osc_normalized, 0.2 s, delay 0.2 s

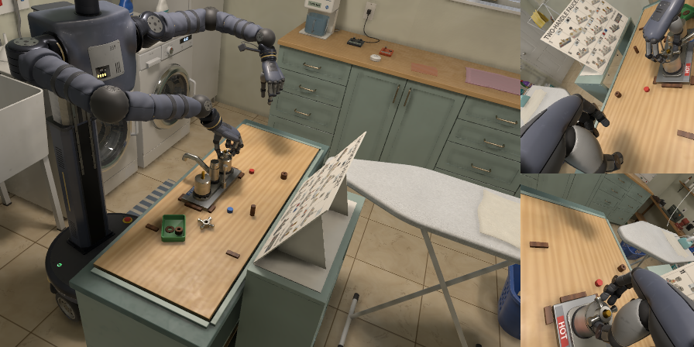R 507 162 965, 0 0 -100, 58 81 0, 32, tips 15 23 124, 24 69 125, 7 71 125, -11 42 56, -22 42 51. L 482 436 1075, 0 0 -100, -84 55 0, 27, tips 15 -17 125, 15 -76 126, 6 -43 74, -10 -40 66, -22 -39 59. Base. Camera 1205 -856 1774, -39 72 -58, 83 55 12

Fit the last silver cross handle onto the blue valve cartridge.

[0.000, 0.000, 0.000, 0.000, 0.000, 0.000, 0.13, 0.000, 0.000, 0.000, 0.000, 0.000, 0.000, 0.000, 0.000, 0.000, -0.004, 0.003, 0.017, 0.000, 0.004, 0.008, 0.000, 0.000, 0.000, 0.000, 0.000, 0.000, 0.44, 0.000, 0.000, 0.000, 0.000, 0.000, 0.000, 0.000, 0.000, 0.000, 0.000, 0.000, 0.000, 0.000, 0.000, 0.000, 0.000, 0.000, 0.000]
